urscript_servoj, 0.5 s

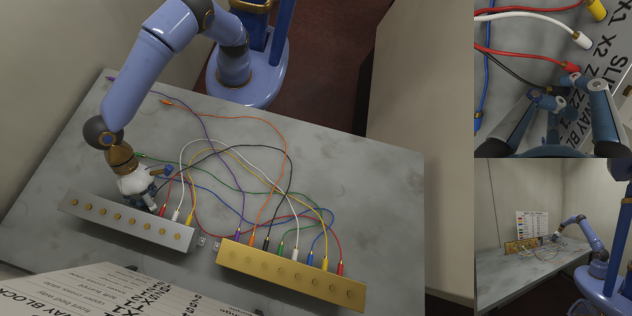R joints 5 35 -13 77 38 55 -29, 681 -50 47, 39 29 -87, 92 -12 37, 28, tips 0 28 100, 17 10 142, -17 10 142. Torso joints 397. Base. Camera 701 199 676, -34 -9 -94, -30 96 2
servoj([0.0840, 0.6181, -0.2308, 1.3430, 0.6556, 0.9530, -0.5096])
rq_move(204)
set_thumb([0.000, 0.028, 0.100])
set_index([0.017, 0.010, 0.142])
set_middle([-0.017, 0.010, 0.142])
set_torso([0.397])
set_base([0.000, 0.000, 0.0000])

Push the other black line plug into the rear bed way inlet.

servoj([0.0891, 0.5355, -0.2304, 1.4440, 0.6477, 0.9373, -0.5445])
rq_move(191)
set_thumb([0.000, 0.029, 0.102])
set_index([0.020, 0.012, 0.146])
set_middle([-0.022, 0.012, 0.146])
